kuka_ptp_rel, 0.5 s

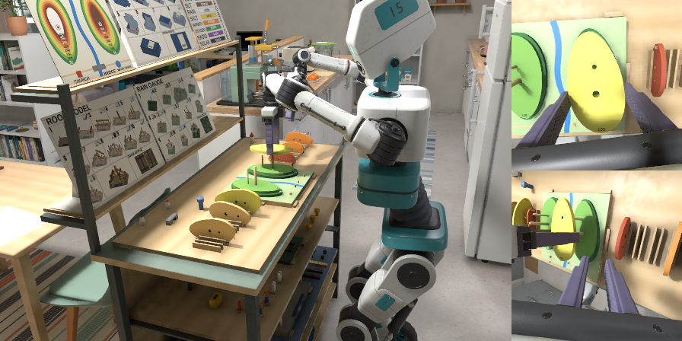R joints 116 69 -97 97 128 -85 37, 445 -256 1076, 6 55 -83, -6 -83 -55, 26. L joints 114 -9 -106 60 -60 86 -113, 471 -92 1000, 0 0 -100, 3 -100 0, 85. Torso joints 327. Base. Camera 8 1482 1574, 30 -88 -38, -95 -31 -4

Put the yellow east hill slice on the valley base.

R: PTP_REL {A1 2.02, A2 -0.85, A3 -2.69, A4 -3.21, A5 -0.11, A6 -3.04, A7 -2.78}
L: PTP_REL {A1 -0.48, A2 -0.77, A3 -0.27, A4 -1.04, A5 -0.10, A6 0.24, A7 -0.31}
L: GRIP(75.5)
